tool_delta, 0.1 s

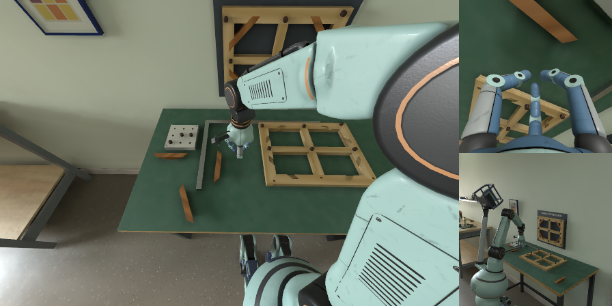R 36 487 335, 1 100 -1, 1 1 100, 17, tips 0 -17 146, 14 8 145, -13 7 145. Base. Camera 560, 0 83 55, 100 0 0

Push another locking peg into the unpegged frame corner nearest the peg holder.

R563516500500501500506t500497501i503501502m497502502
